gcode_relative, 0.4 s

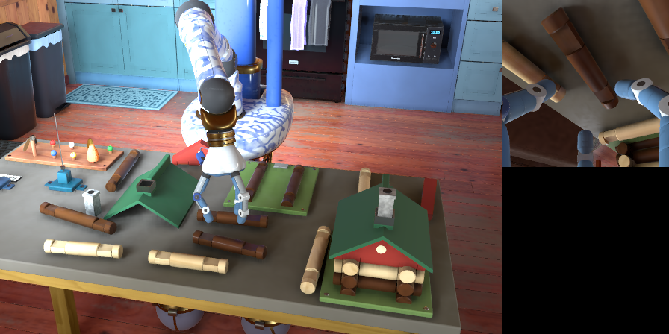R 692 185 90, 26 15 -95, -34 94 6, 68, tips 0 -42 147, 37 21 147, -37 21 147. Base. Camera 1694 444 710, -88 -19 -44, -21 98 0

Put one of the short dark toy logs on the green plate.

G91 G1 X9.0 Y-2.9 Z-35.5 A0.2 B-0.4 C0.0 S60.1
M100 (thumb) 0.0 5.2 0.0
M100 (index) -4.3 -3.2 0.0
M100 (middle) 4.2 -3.1 0.0
